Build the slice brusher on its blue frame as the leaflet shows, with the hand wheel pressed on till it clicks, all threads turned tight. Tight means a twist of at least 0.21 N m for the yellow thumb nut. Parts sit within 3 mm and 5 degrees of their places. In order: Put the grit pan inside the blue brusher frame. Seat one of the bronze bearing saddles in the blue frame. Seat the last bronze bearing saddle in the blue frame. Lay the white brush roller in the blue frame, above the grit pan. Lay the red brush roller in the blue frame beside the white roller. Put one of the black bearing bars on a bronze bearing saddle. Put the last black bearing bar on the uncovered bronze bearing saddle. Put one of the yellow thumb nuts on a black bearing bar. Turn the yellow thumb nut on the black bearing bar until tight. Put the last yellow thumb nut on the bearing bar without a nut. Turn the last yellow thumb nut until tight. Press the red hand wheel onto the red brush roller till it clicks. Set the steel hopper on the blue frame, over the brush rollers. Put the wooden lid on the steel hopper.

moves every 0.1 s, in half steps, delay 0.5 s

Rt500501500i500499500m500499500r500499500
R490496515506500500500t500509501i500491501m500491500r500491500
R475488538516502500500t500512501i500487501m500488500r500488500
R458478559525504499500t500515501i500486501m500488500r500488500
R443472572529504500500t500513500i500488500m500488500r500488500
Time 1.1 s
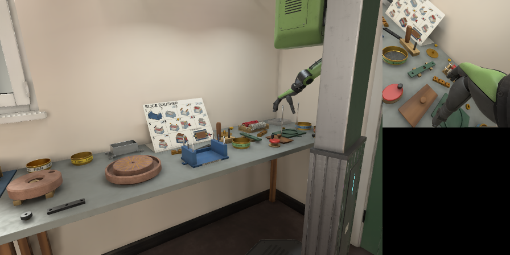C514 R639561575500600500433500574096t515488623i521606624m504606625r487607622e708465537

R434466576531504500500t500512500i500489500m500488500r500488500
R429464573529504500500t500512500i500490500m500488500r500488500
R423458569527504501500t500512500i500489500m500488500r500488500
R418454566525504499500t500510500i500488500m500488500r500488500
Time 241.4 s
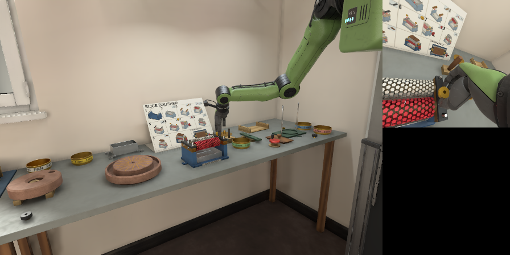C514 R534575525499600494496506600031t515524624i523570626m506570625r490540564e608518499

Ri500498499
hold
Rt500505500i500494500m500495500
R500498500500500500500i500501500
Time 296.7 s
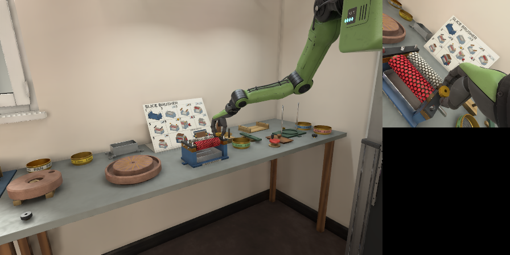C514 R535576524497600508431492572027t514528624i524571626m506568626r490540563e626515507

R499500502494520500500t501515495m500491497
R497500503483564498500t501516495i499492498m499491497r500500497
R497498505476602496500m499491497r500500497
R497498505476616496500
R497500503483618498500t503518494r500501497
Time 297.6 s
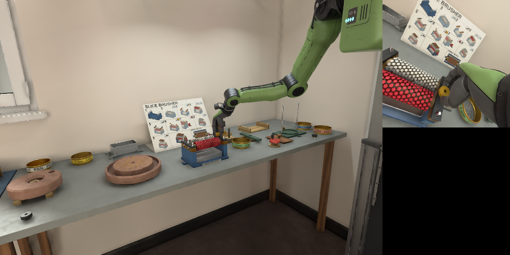C514 R534576525500600496474503597022t514530624i524568625m506565625r490540561e618518502

R496498501508582492500
R496498501506562492500t505519494r500501499
R497500503506556492500
R497500505505550495500
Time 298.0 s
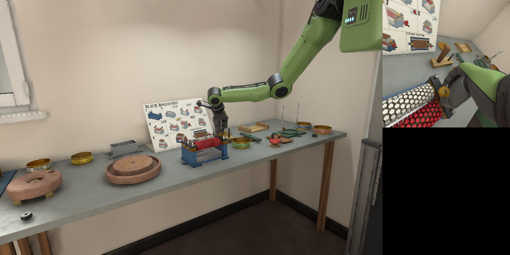C514 R534577525496600492555509583022t513529625i524567625m506565625r490541557e598517495

R499498504503530497500
hold
hold
R501500504501500502500t506517495
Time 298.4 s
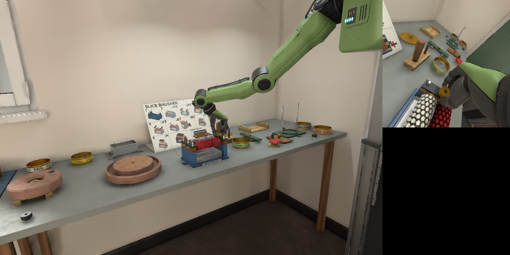C514 R533577524500600499593500537022t512530624i524567625m506566625r490543556e574506489

Rt503509498i499497500m500496499
Rt500499500i500501500m500501500
Rt500498500i500502500m500502500
Rt500498500i500503500m500503500
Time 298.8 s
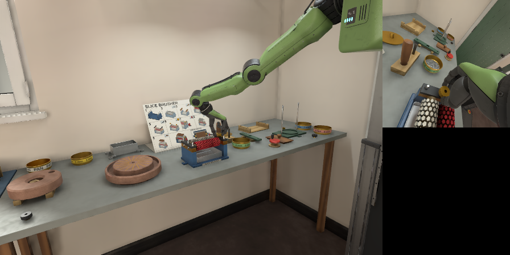C514 R533577524502600500597498524022t512530624i524567625m506566625r490543556e568500488

Rt501498500i500503500m500503500
Ri500499500m500501500
hold
hold
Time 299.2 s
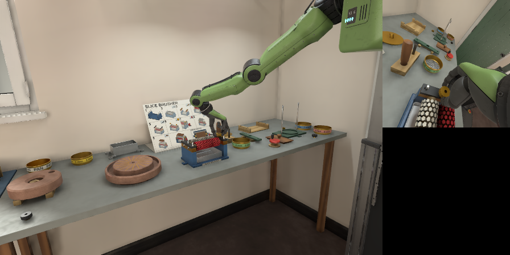C514 R533577525501600501597498524025t511528624i524569625m506568625r490543556e568500489

R500500500499486502500
R500500500497466505500
R504500501495452505500t501498500r500499502
R504498501494446508500r500498504
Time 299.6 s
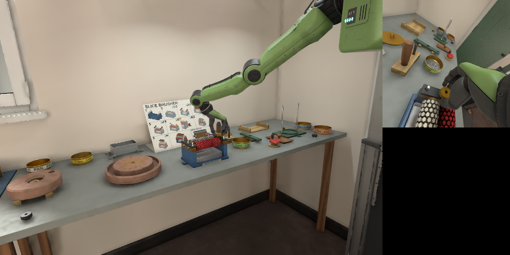C514 R533577525501600501597499524029t512526624i524569625m506570625r490543556e568500489

R504498501492432508500t502498500i500501500r500498506
R502500499492410508500r500499506
R502500499494396508500r500499505
R499500498498390507500t501500500
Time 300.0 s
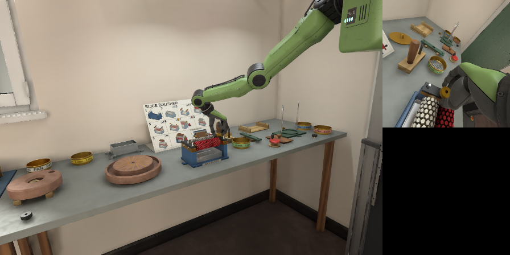C514 R533577525499600499590502543029t512525624i524569625m506570625r490543556e577508490

R499498498505390503500r500500502
R499500496511392501500
R499500496515392502500r500500501
R501502496521392502500
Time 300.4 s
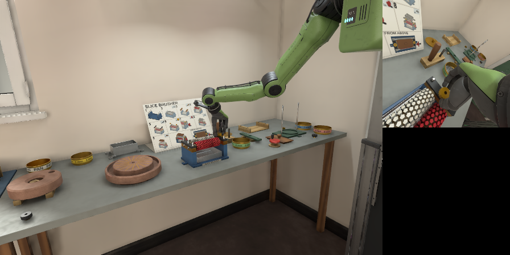C514 R534576525496600491551509586031t514523624i524569625m506570625r490540564e596517494

R503502495518418504500
R501502496509460502500
hold
R498500499500500500500
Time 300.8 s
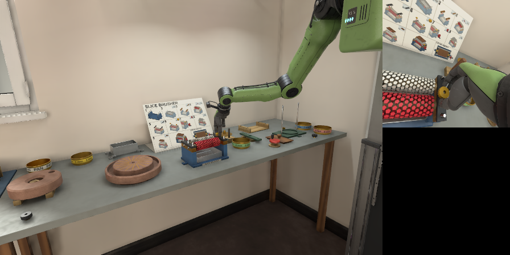C514 R534576525500600495485505599031t515523624i524570625m506570625r490540565e611518500

Rt500501500m500499500
R502500499t500505500i500496500m500495500
hold
Rt500505500i500501500m500495500
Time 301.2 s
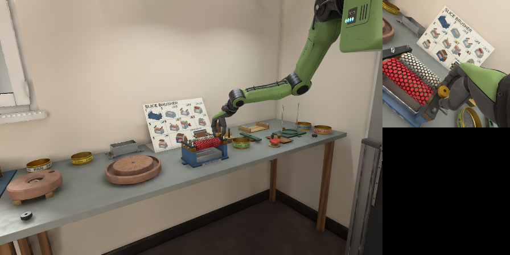C514 R535576525499600505441495581031t515523624i524570625m506570625r490540566e623516505

Rt500504500m500500499
Rt500503499i499497500m500497499
Rt501509498i499493499m500494498r500501498
Rt501511497i499492499m500492498r500500497
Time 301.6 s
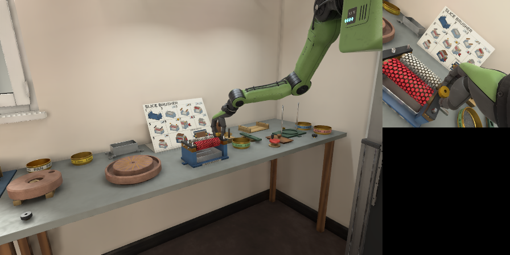C514 R534576525499600505441495581027t515526624i524569625m506567626r490540566e623516505

Rt501511497m500492497r500500497
R498500501494524500500t501512496i499493498r500500497
R496500501485560498500t502514496i499492498m500492497r500500497
R496500501481586497500t502515496r500500497
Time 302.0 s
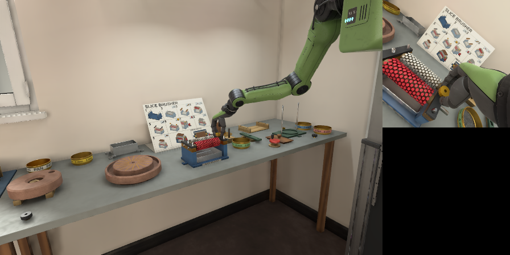C514 R535576524499600505442495581024t515529624i524569626m506567626r490540566e623516505

R496500501483594498500t504516495r500501497
R498500501489572499500m499491497r500501497
R499500498496534499500
Rt507516495r500501498
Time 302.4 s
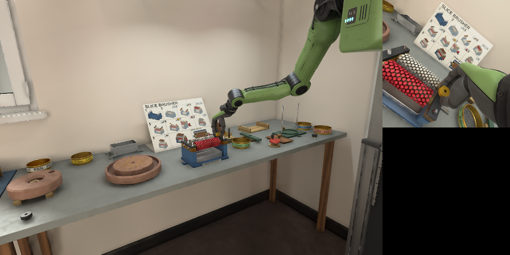C514 R534576525499600502451498587022t514529624i524567625m506565625r490540562e622516505

hold
hold
R499500498
hold
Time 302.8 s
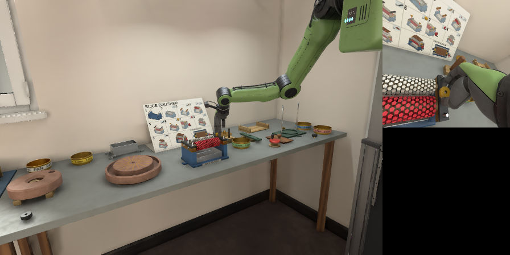C514 R534576525498600492504508600022t512529624i524566625m506566625r490541558e608518498

R497500497
hold
Rt507517495m500492497r500501499
hold
hold
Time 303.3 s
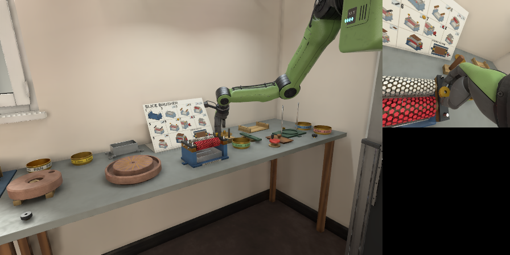C514 R534576525498600492504508600022t513529624i524566625m506565625r490542556e608518498

Rt505512497i499496499m500494498
Rt501503500i500499500m500498500
Rt500499500i500501500m500501500
Rt500498500i500502500m500502500
Rt500497500i500503500m500503500
R499502496500502500500
hold
Ri500501500
R500500500502492499500m500500499
R502500499506458500500i500499500
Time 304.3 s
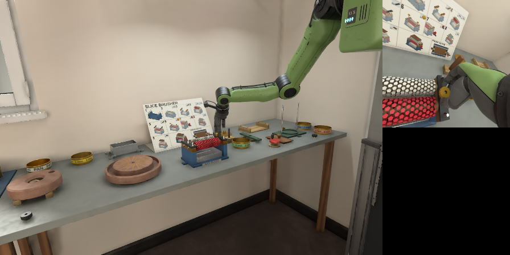C514 R534576524498600492504508600026t513527624i524568625m506568625r490543555e608518498

R502500499513426501500
R503498497517408502500m500499500
R503498495519414503500r500499501
R501500496513448503500t501499500r500498505
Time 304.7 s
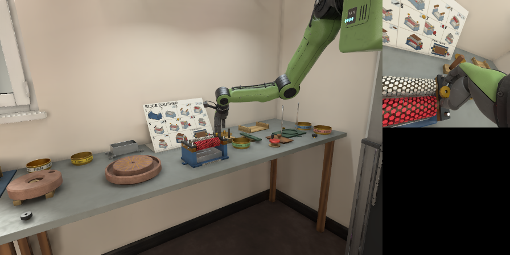C514 R533576524498600491505509599030t512525624i525570625m506570626r490543555e608519498

R499502498504480501500
Ri499500500
Rt501500500
Rt502506500i499495500m501496500r500499506
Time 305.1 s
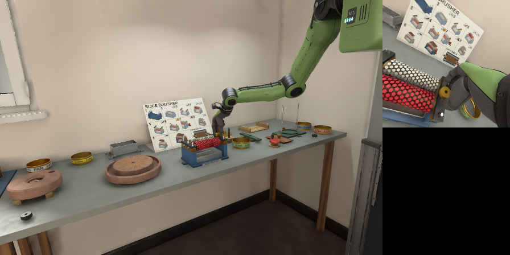C514 R534576524500600499462501593030t512525624i525569625m506570625r490543555e618518502

Ri500495500
Rt501505500i500498500m500501500
Rt501500500i500498500m500499500
Rt501510497i499494498m500494498r500500499
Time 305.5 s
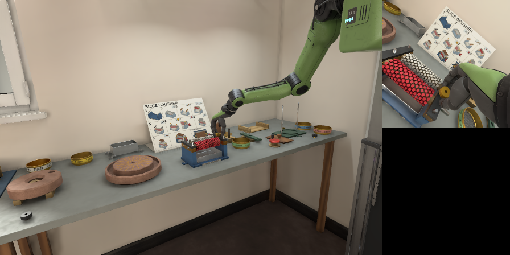C514 R534577524499600505441496581030t513524624i524569625m506569625r490541560e623516505

Rt502519494i498489497m500489497r500500497
Rt503525491i498486495m499487495
Ri498486496r500500497
Rr500500497
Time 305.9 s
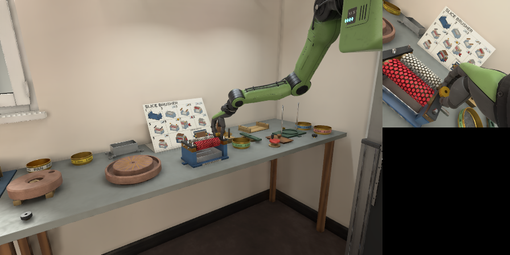C514 R534576524499600505441496581025t515528625i524567626m506568625r490540566e623516505

Rt502523492
Rr500500497
hold
Rr500501497
hold
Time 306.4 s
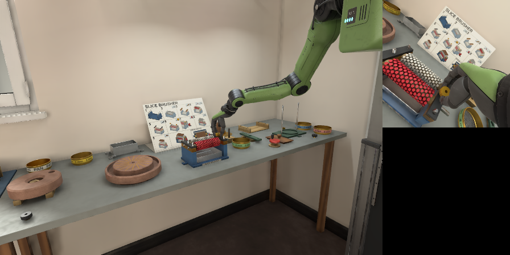C514 R534577524499600504441496581021t515530624i524566625m506566625r490540562e623516505

R502498499
Rr500501499
hold
hold
R502498499498514499500r500501499
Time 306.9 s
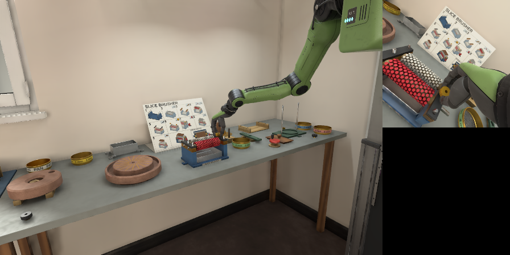C514 R534577524499600504441496581021t515530624i524566625m506566625r490541558e623516505

R502498501493528498500
R502498501491534498500
R502498501492534500500
R502498501494534500500
R504498501493532498500
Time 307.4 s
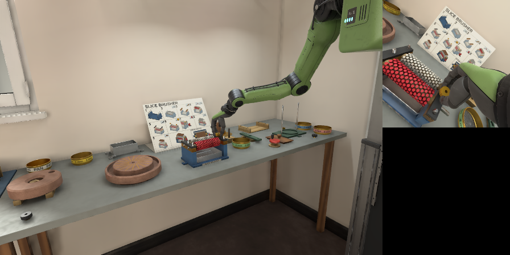C514 R534577524499600504442496581021t515530624i524566625m506566625r490542557e623516505

hold
R504498499498508499500t507524492
R504498499500504500500
hold
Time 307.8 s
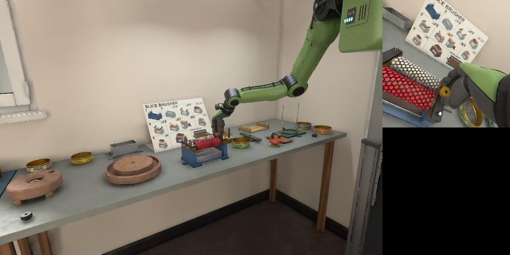C514 R534576524499600499462501592021t512530624i524565625m506567625r490543556e619517503

hold
R504498499498516499500t508525491
R504498501496530499500
R504500501493538498500
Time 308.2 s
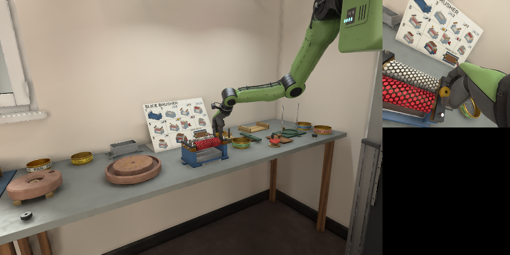C514 R533576524500600497472503596021t511530624i525565625m506566625r490543556e616518501

R504498499493540498500
R504498499496540499500
R504500499496538499500
R504500499495538497500t510525491
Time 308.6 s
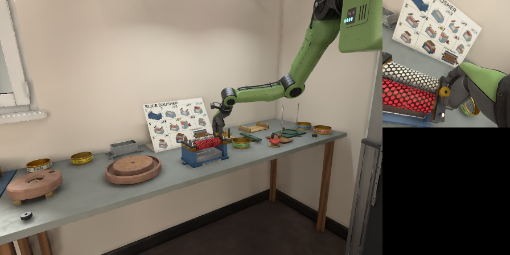C514 R534576524499600495478504598021t512530624i525565625m506566625r490543556e615518501

R504500499497538497500
R504500499498526499500
hold
Rt512526490
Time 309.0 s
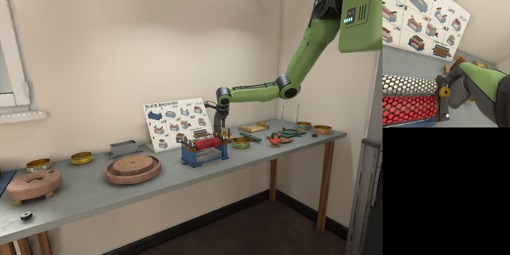C514 R533576525498600492504508600021t511529624i525564625m506566625r490543556e609518499

hold
R505500496499504498500
Rt513526490i496488496
hold
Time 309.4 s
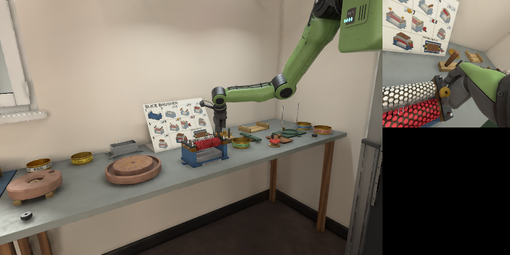C514 R533576525497600491523510597021t510529624i525564625m506566625r490543556e604518497

R502498499500500500500
hold
Rt514527490
hold
Rt512523492i498490497m500491497
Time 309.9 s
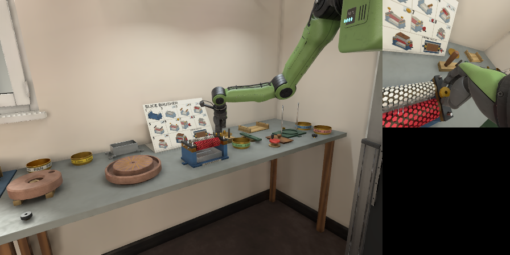C514 R533576525497600491523510597021t511529624i524564625m506566625r490543556e603518497

R503498497t505510498i499496499m500496499
R505498496499506498500t500499500i500501500m500501500
Rt500498500i499502500m500502500
Rt500497500i499502500m500503500
Rt500497500i500503500m500504500
Rt501493500i500506500m500506500r500499504
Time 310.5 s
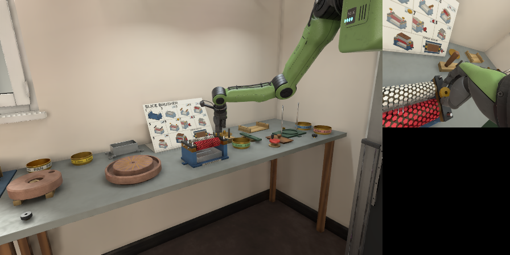C514 R533576525497600491522510597022t512528624i524564625m506566625r490543556e604518497

Rt502495500i500507500m500503501r500498506
Rt502497500i500504500r500497507
Ri500501500r500499505
Rt501500500i500499500r500500504
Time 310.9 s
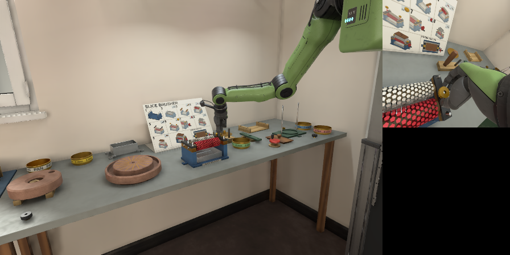C514 R534576525497600491524510596028t512525624i524568626m506569625r490543556e603518497

Rm500501500
R500498500
R500484500502502499500
R501466498503502497500
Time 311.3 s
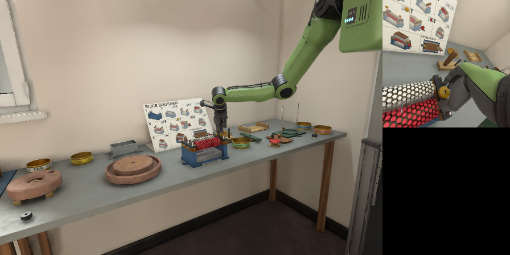C514 R534576524497600491525510596038t514520624i524574626m506573626r490540563e603518497

R497448490503496495500
R488436478500486494500
R472446458494470493500
R457466435488452493500
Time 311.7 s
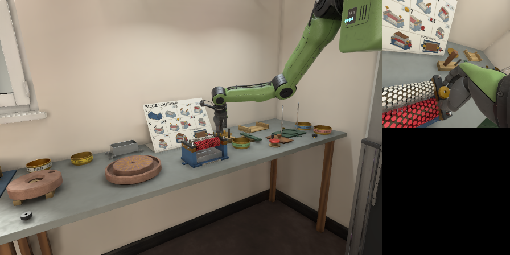C514 R534575524497600491525509596038t514520624i524573626m506574626r490541566e603518497

R450480422486440494500
R447482421486436495500
R449480421489436497500
R451478420491436498500
